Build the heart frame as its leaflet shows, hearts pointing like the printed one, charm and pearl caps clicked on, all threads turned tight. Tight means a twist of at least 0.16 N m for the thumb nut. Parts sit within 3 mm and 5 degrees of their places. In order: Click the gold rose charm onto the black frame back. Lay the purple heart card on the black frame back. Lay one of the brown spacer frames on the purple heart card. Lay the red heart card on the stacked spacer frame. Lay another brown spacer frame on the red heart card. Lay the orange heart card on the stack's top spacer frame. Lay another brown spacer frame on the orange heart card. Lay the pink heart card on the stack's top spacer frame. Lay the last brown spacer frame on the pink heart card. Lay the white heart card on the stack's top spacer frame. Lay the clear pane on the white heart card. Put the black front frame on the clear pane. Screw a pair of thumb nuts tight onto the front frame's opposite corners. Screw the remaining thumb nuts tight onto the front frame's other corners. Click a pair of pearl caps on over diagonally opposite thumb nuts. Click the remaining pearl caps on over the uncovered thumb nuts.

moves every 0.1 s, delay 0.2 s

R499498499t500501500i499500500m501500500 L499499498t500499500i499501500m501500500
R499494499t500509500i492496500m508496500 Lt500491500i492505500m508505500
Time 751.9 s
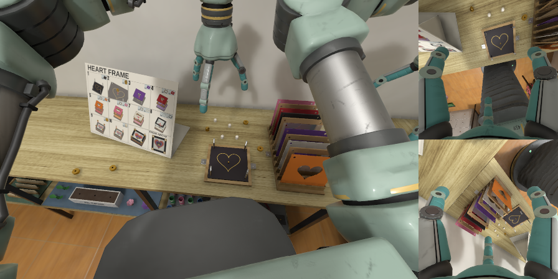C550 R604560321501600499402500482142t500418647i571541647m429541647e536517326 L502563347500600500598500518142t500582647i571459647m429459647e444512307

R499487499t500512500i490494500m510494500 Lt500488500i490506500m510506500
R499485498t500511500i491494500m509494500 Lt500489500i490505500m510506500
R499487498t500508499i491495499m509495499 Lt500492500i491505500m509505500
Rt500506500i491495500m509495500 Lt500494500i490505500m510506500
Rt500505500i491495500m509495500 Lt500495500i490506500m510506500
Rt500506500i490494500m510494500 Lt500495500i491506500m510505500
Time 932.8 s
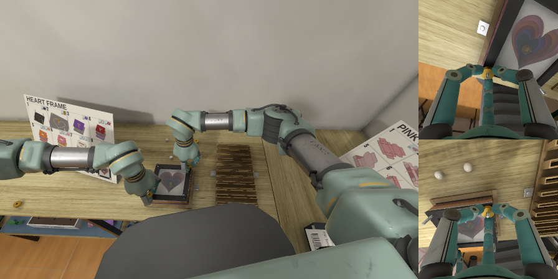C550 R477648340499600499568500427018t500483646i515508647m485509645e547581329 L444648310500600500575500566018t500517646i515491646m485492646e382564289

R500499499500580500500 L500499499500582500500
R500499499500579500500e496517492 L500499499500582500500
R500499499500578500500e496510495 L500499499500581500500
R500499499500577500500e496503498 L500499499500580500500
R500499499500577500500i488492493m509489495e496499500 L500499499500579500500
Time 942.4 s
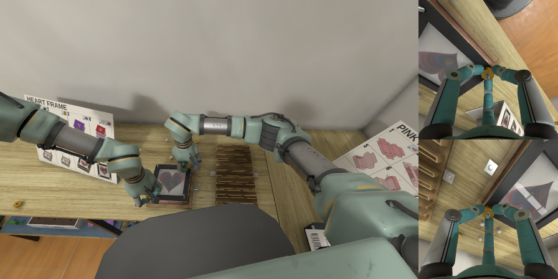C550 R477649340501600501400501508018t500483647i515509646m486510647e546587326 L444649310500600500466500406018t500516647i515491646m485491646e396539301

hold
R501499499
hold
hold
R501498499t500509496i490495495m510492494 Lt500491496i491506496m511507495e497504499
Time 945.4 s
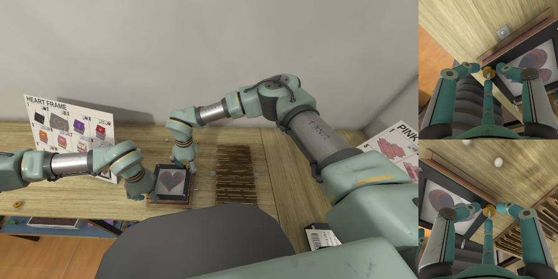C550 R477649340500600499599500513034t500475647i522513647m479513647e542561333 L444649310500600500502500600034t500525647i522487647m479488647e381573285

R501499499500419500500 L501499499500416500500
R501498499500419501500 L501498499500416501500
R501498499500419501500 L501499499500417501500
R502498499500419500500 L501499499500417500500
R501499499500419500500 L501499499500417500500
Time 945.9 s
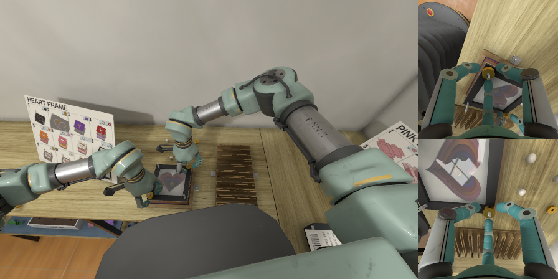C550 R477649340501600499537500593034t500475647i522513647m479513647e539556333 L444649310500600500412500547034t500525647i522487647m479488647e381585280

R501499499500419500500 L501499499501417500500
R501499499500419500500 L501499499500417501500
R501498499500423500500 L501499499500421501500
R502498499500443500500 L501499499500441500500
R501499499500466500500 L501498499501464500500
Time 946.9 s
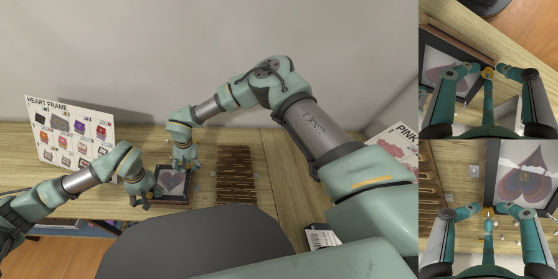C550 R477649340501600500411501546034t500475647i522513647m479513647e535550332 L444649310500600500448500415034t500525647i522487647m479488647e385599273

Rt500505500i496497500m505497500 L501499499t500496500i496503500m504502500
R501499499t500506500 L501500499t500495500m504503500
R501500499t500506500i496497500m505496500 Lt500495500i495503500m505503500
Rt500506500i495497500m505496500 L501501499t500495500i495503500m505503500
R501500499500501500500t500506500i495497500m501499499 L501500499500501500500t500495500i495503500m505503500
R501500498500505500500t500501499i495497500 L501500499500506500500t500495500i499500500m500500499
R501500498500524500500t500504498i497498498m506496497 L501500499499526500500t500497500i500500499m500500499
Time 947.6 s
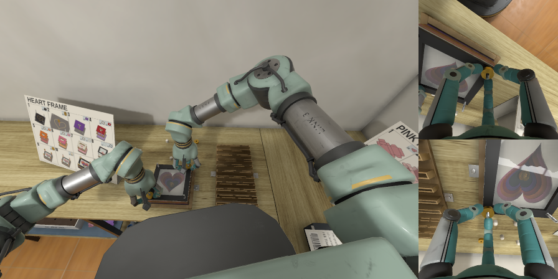C550 R477650340501600500411501546022t500481647i517510647m483510648e535550332 L444650310500600500448500415024t500520647i517490647m483490647e385599273

R501500499500546500500t500508496i492496495m512493495 L501500499500548501500t500496498i493504496m508504496
R502499499500565500500t500510496i490495494m514491494 L501499500500567500500t500493496i487508494m514508494
R502499499500575500500 L501499500500577500500t500490495i484510492m518509492
R501499499500579500500m512490494 L501498500500581500500t500490495i486508493
R501499499500580500500t500509496i488495494m513489493e507517501 L501498499500582500500m517506492
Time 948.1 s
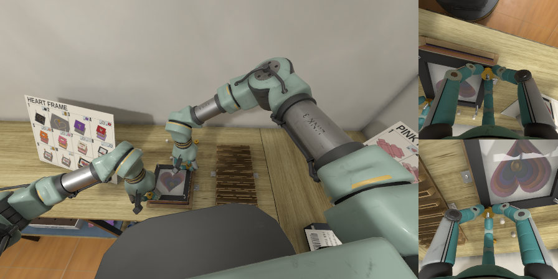C550 R477650340501600500434501575019t500483647i515508646m485511647e535552333 L444650310500600500420500441019t500516647i515491646m483492647e384596275

R502499499500581500500t500510495i487494493m514488492 L501499499500583500500t500491496i488506495m514505494e495470516
R502499499500581500500t500511495i485494493m515487491 L501499499500583500500t500490495i487506494m516506493
R502498498500581500500 L501498499499583500500i486507493m516506492
R501499499500581500500 L501499499499583501500
R501499498500581500500 L501499498500584501500m519503492
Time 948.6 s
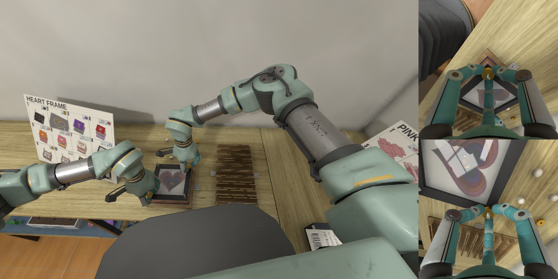C550 R477649340501600499532501595018t500484647i515508646m485510647e538555333 L444649310500600500410500543018t500516646i515492647m484492647e381584280

R501499499501581500500 L501499498500584500500i487509492m521499492
R501499498501581500500 L501498498500584500500i486510492m521495493
R501499498500581500500 L501498498499583500500
R501499498500581500500 L500498498499583501500
R501499498500581500500 L499499498500583501500
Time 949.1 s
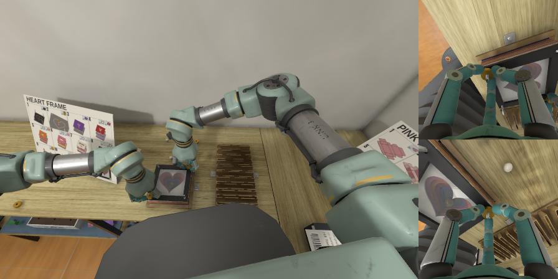C550 R477649340500600499598500519018t500484647i515508646m485510647e541561332 L444649310500600500497500600017t500515646i516492647m483497646e381573284

R501499498500581500500e507522497 L499499498500584500500
R500499498500581500500 L498499498500584500500t500493496m520497492
R500499498500581500500 L499498499500584500500e509471513
R500499499500581500500 L499499499500583500500
R500499499500581500500 L499498501500583500500
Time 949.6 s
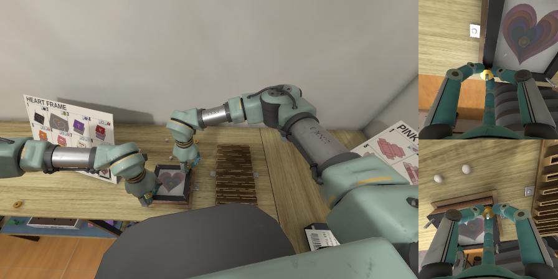C550 R477649340499600500564500423018t500483647i515508646m485510647e544567332 L444649309500600500588500548018t500515646i517492647m484495646e383563290

R500499499500581500500 L499498502500583500500t500490496i487517491m516498494
R500499499500581500500t500512494i485495492m514487491 L500498502500584500500i490521491
R499499499500581500500 L502498503500584499500i493523491m511500495e519469515
R499499499500581500500 L503498502500585499500
R500499499500581500500 L504498501500584500500i496522493m508501497
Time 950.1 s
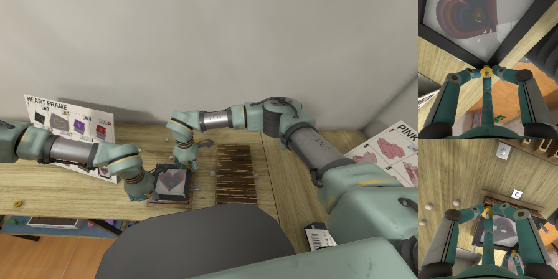C550 R478649340500600501464500407018t500483647i515508646m485509647e546575331 L443650309499600500583500445016t500516646i509483646m491491645e387552295

R500499499500581500500 L504498500500584500500
R500498499500581500500 L504498499500584500500
R501498500500581500500e497527489 L504498499500584500500t500488494m507501497
R501498500500577500500 L504499498499580500500
R502499499501557500500i487495494m514489492 L503499496499560500500m506502497e518485508
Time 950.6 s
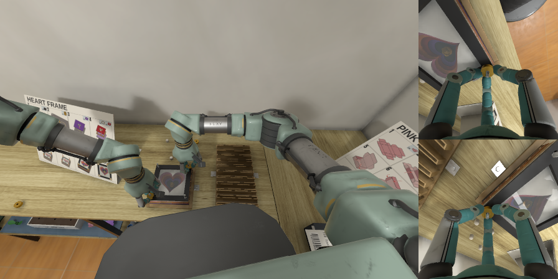C550 R477650340501600500401501487018t500483647i514508646m484508647e546584327 L443650310499600500488500401016t500518647i509485646m491491645e395541300

R502498499501534500500 L503498496499536500500
L502498495
Ri486494493m514488492
L501499495m505503497
hold
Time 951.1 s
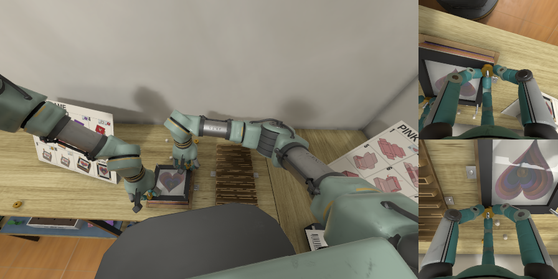C550 R477649340501600500416501554018t500483647i515509646m485509647e545590324 L444649310500600500425500434016t500517646i509485646m491491645e401535302

R502498499500500500500t500509496i489495495m511491494 Lt500491496i494514495m504502498
Rt500503499i496498498m504497498 L501498495t500497499i498505499m502500500
Rt500499500i501500500m499500500 Lt500501500i501500500m500499500e494504498
R501497500500499500500t500498500i502501500m498501500 L502497495500499500500t500502500i503500500m499499500
R501497500500494500500t500497500i502502500m497501500 L502498496500494500500t500504500i504500500m498499499
R501497499500475500500t500496500i503502500m496501500 L502498497500474500500t500505500i504500500m498499499
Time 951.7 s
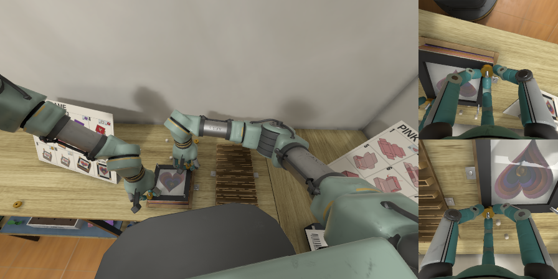C550 R477649340501600500417501555021t500482647i516509647m483510648e545590324 L443649310500600500423500436019t500518647i510483646m489490646e401534302

R501498499500454500500t500494500i505503500m495502500 L501498498500452500500t500505500i508500500m492497499
R501498499500435500500i504502500m497502499 L501498499500433500500i509503500m491498500
R500498499500426500500 L501499499500423500500t500502500i507504500
R500499499500422500500 L501499500501419500500m497500501
R500499499500420500500 L500499499501417500500
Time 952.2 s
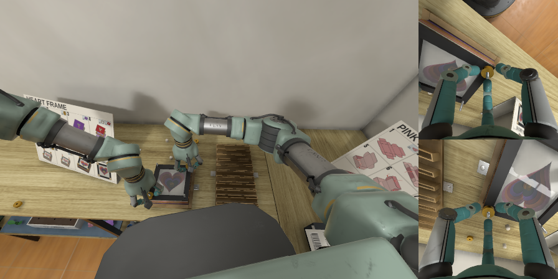C550 R477649340501600501401501512033t500475647i521512647m479512647e546587326 L444649309500600500462500408033t500524647i519484646m480487646e396539300

R501499499500419500500 L500499499501417500500i501501500
R501498499500419500500 L500499499500417500500
R501498499500419500500 L501499499500416500500
R501498499500420500500 L501499499500416500500
R501498499500420500500 L501499499501416500500
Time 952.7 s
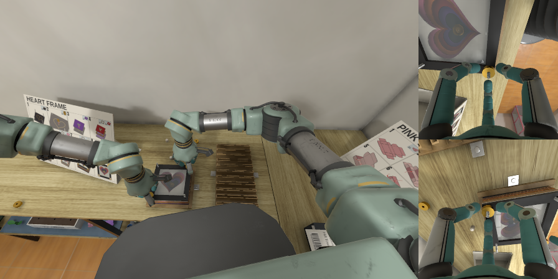C550 R477649340500600501440501420034t500475647i522512647m478513647e546578329 L444649310500600500564500423034t500525647i522487646m478487647e388550295

R501499499500420500500 L500499499501417500500e492527489
R501499499500419500500 L500498499500417501500
R501499499500419500500 L501498499500417500500
R501498499500419500500 L501499499500416500500
R501498499500419500500 L501499499501416500500
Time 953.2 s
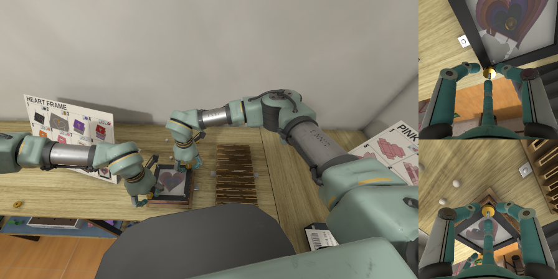C550 R477649340499600500541501409034t500475647i522512647m478513647e545569332 L444649310500600500597500522034t500525647i522487646m478487647e383561290

R501498499500419500500 L501499499501416501500
R501498499500419500500 L501499499500417501500
R501499499500419500500 L501499499500417500500
R501499499500419500500 L501499499500417500500
R502499499500420500500 L500499499501417500500
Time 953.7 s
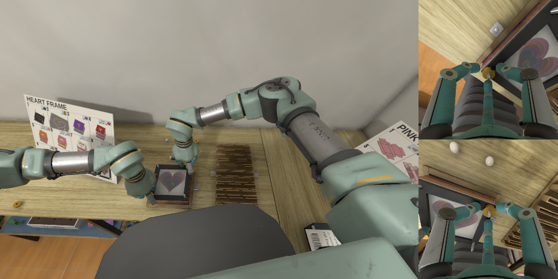C550 R477649340500600500600500492034t500475647i522512647m478513647e542562333 L444649310500600500524500597034t500525647i522487646m478487647e381571286

R501498499500420500500 L501499499500416500500
R501498499500419500500 L501499499500416500500
R501498499500419500500 L501499499500416500500
R502499499500419500500 L501499499500417501500
R501499499500419500500 L501498499500417501500
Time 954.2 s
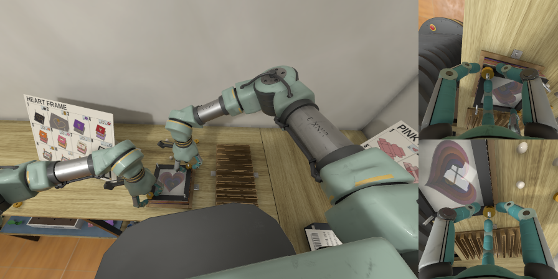C550 R477649340500600500556500583034t500475647i522512647m478513647e539556333 L444649310500600500424500565034t500525647i522487646m478487647e381583280

R501499499500419500500 L501498499500417501500
R501499499500419500500 L501499499501417500500
R501498499500419500500 L501499499501417500500e509525489
R501499499500423500500 L501499499500420500500e507518492
R501499499500443500500 L501499499500441500500
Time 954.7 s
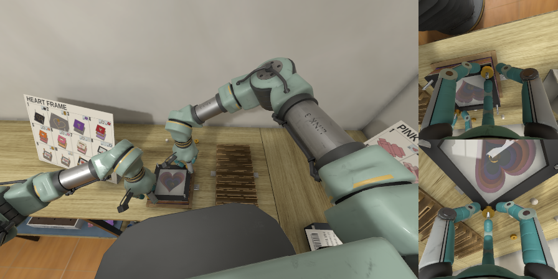C550 R477649340501600500454500589034t500475647i522512647m478513647e536552333 L444649310500600500407500463034t500525647i522487646m478487647e383593276

R501499499500466500500 L501499499500464500500
hold
R501498499
hold
hold
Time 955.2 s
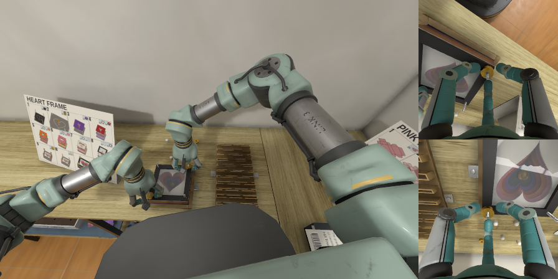C550 R477649340501600500412500547034t500475647i522512647m478513647e535550332 L444649310500600500447500415034t500525647i522487646m478487647e385598273

hold
R501499499t500505500i496498500m504498500 Lt500496500i497502500m504502500
R501500499t500506500i495497500m504497500 L501499500t500495500i496502500m504503500
Rt500506500m504497500 L501500500t500495500i496502500m504503500
R501501499t500506500i495497500m504497500 Lt500495500i496502500m504503500
R501500499500501500500t500506500i495497500m505498500 L501500499500501501500t500495500i496503500m505503500
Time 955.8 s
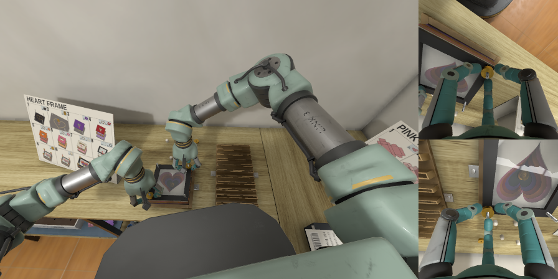C550 R477649340501600500411500546026t500480647i518510647m481511647e535549332 L444649310500600500448500415027t500521647i519489646m481489647e385599273

R501500499500505500500t500501500i495497500m501500500 L501500499500506501500t500495500i501500500
R501500499500524500500t500503498i497498498m503498498 L501499499500525500500t500501500i501500500m505503500
R501500499500546500500t500507496i492496495m508494495 L501500499500548500500t500496498i495503498m504502498
R501500500500564500500t500512495i488494493m513492493e506512501 L501500499500567500500t500492496i489507495m509504495e496487507
R501499499500574500500t500509496i490496495m510493495 L501500499500577500500t500487494i484510492m514505492e492473513
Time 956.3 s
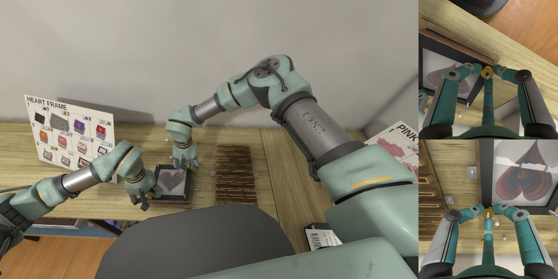C550 R477649340501600500417501556020t500482647i515508647m483510647e534550333 L444649310500600500438500422022t500519647i519489647m485492647e385598274

R502498499500578500500t500509496i490496495m511492495 L501499499500580500500t500490496i488509494m512503494
R502498499500580500500t500510496i488495494m512491494 L501499499499582500500t500493497i492509496m511501496
R502498499500580500500t500511495i486494493m513490493 L501499499499582500500m511500496
R502499499500580500500m514490493 L500499498499582500500
R502498499500580500500 L500499498500582500500t500492496i490511494m513501494
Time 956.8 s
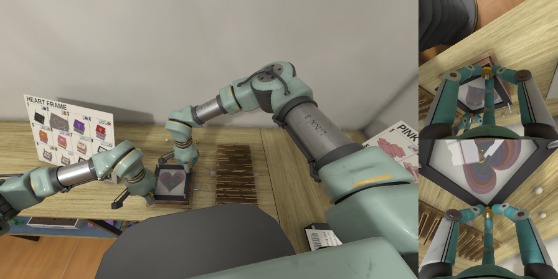C550 R477649340501600499499501600018t500484647i515508646m484510646e537554333 L444649310500600500401500510018t500516646i516488646m485494646e382588278

R502498499500580500500m514489492 L500499498500583500500t500491496i489512493m514502494
R501498499500580500500m513489492 L500499498500583500500t500490495i488513492m517501492
R501499499500581500500 L500498498500583501500t500491496m519497493
R501498498500581500500 L500498497500583501500i488514492m521494493
R501498498500581500500e507519499 L500498497500583501500i489513493m519496493
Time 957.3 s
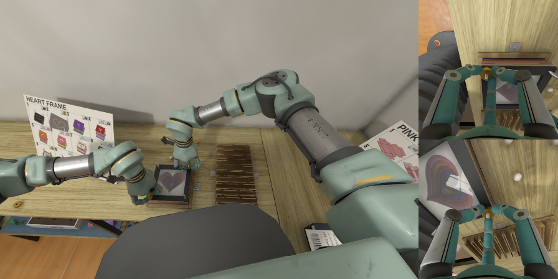C550 R477649340500600499586501550018t500484647i515507646m484510647e540558333 L444649310500600500463500593018t500514646i515489646m483498646e381578282

R501498498500580500500 L499498497499583501500e504470514
R501499498500580500500i485495493 L498499498499583500500
R501498498500580500500 L498499499500583500500i486509493m516501493
R500498498500580500500 L498499500500582500500
R500498498500580500500 L498498500500582500500i485508492m515502493
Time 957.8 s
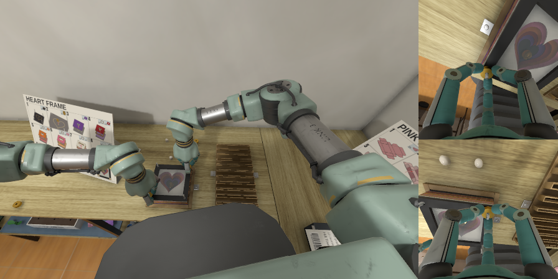C550 R477649340499600500586501449018t500484647i514507646m484509646e543564332 L444649309500600500566500576018t500516646i518492647m487492646e382567288

R500498498500580500500 L499499499500583500500
R500498498500580500500 L501499495499584501500i492501497m517511491e513469515
R500498498500581500500 L501499492499584501500t500488494i494499498m518515490
R499498498500581500500 L500499488498584502500i498498500m514516491
R499498499500581500500e501527492 L499499491498584501500i495500498m506515495
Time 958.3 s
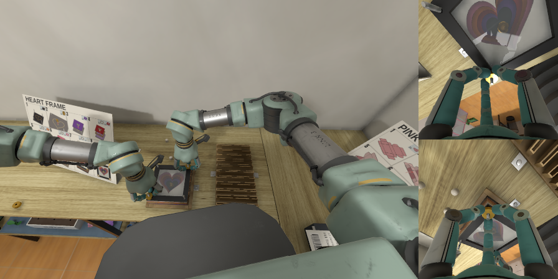C550 R477649339499600500499500400018t500484646i514508646m484510647e545571330 L444649311500600502598500478010t500515646i506499641m490485646e385556291

R499498499500580500500 L498499492498584501500t500489495i494500498m504515496
R499499500500580500500 L496499494498583501500i493500497m502515496
R499499500500580499500 L495499495499583501500m502516496
R499499501500580499500 L494499496499582502500
R500499501500581499500 L493499497500582502500
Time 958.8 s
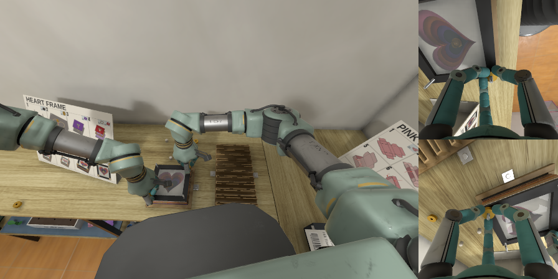C550 R477649339500600500412500452018t500485646i514509646m484510647e546580329 L445649310501600501524500403011t500516646i508499641m494485645e391546298

R500500501500577499500 L493499499500579502500i495499499m507515494
R501500501501557500500 L493499500500559501500
R501500501501534500500
R501500501i484495492m513487492
hold
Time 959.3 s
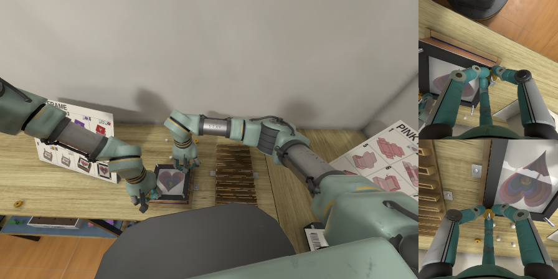C550 R476649340500600500410500544018t500485646i514508647m484511646e545588326 L445649309501600499433500426011t500516646i507498642m493484646e400536303

hold
hold
R501498501500500500500t500507497i488496494m510491494 Lt500492496i496501498m508509494
Rt500502499i496499498m503497498 Lt500497499i499500500m502504499e495503498
R501498501499499500500t500499500i501500500m499500500 L495498504t500501500i501500500m499500500e493505497
R500498500500494500500t500498500i501501500m498501500 L496498504501495501500t500502500i501499500m497500500e486510494
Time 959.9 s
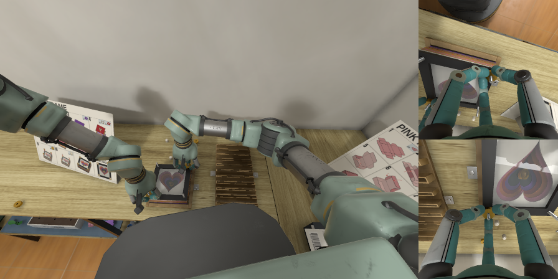C550 R477649340500600501414500551018t500485646i515509647m484510647e545590325 L445649309501600499427500431011t500515646i507497642m494483646e401535303

R500497500500475500500t500497500i502501500m497501500 L498498502501477501500t500502499i501499499m496500500e474526488
R500497499500453500500t500496500i503502500m496502500 L499499501501456501500t500503499i500498499m495500500e462547480
R500497499500435500500t500493499i505503499m496502500 L499499500501439501500t500508500i506493501m489498501
R500498499500426500500t500494500m498501500 L499499500501429501500i509490503m486504501
R500499499500422500500m499500500 L499499500501425501500t500504501i510489504m490505501
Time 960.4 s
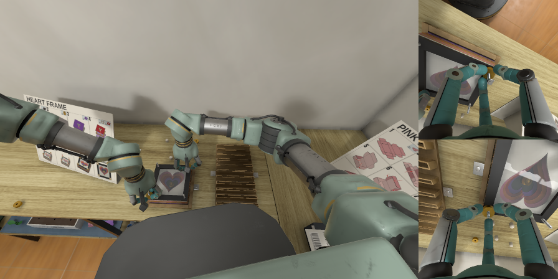C550 R477649340500600500403500526027t500480647i518510647m480512647e546588326 L444649309500600499446499416021t500520646i514497643m490481646e394541300

R501499499500420500500i501501500 L501499499501424500500i505494502m495505500
R502499499500420500500 L501499499501424500500t500499500i501499501
R501498499500419500500 L501499499501424500500
R501498499500419500500 L501499499500424500500m500501500
R501498499500419500500 L501499499500424500500
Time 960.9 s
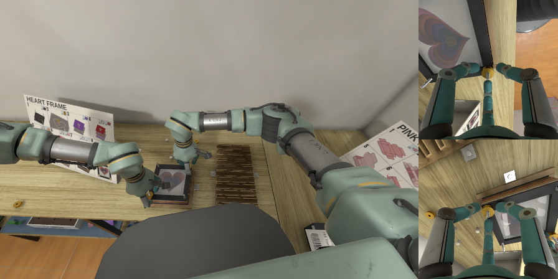C550 R477649340500600500428500431034t500475647i522512646m479513647e546579329 L444649309500600500539500408035t500525647i523487646m478487647e386554293

R501499499500420500500 L500499499500424500500
R501499499500420500500 L501498499500424500500
R501499499500420500500 L500498499501424500500
R501499499500419500500 L501498499501425501500
R501498499500419500500 L501499499501425501500
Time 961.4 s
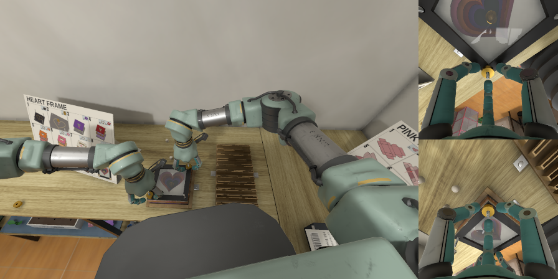C550 R477649340500600500526500403034t500475647i522513646m479513647e544570331 L444649309500600499599500484034t500525647i522487647m478487647e382564289

R501498499500423500500 L501499499500428500500e499521492
R501498499500443500500 L501499499500446500500
R501499499500466500500 L501499499500468500500
hold
hold
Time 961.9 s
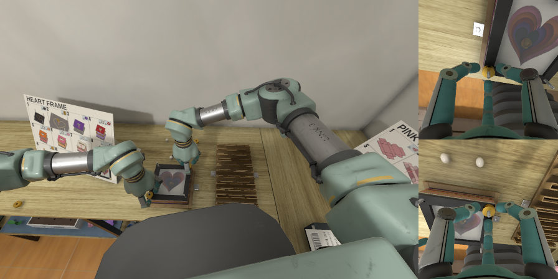C550 R477648340500600500594500465034t500475647i522513646m479513647e542563333 L444649309500600500574500567034t500525647i522487647m478487647e381573285

hold
hold
Rt500504500i497498500m504498500 Lt500495500i496502500m504502500
R501499499t500505500i496498500m504497500 L501499499
R501500499t500505500i496498500m504497500 L501500499t500495500i496503500m504503500
Rt500505500i496498500m504497500 Lt500494500i496503500m504503500
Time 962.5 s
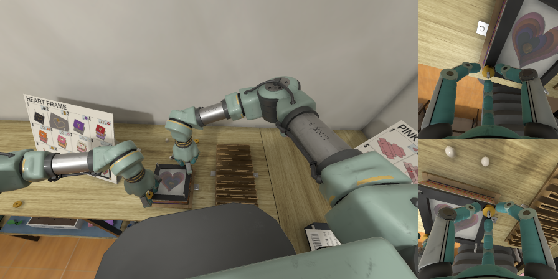C550 R477649340500600500596500473031t500477647i520512646m480512647e542562333 L444649309500600500569500572030t500522647i520488647m480488647e381573285

R501500499500501501500t500505500i496498500m505497500 Lt500494500i496503500m504503500
R501500499500505501500t500505500i496498500 L500500499500505500500t500500499i495502500m505502500
R501499499500525500500t500501500i500499500m501500500 L500500499500525500500t500501499i500500499m505502500
R502500499500547500500t500505498i494496497m506497497 L500500499500547500500t500493497i494503497m505503497
R502500499500566500500t500509496i489494494m511493494 L501499500500566500500t500488496i490506495m508505495
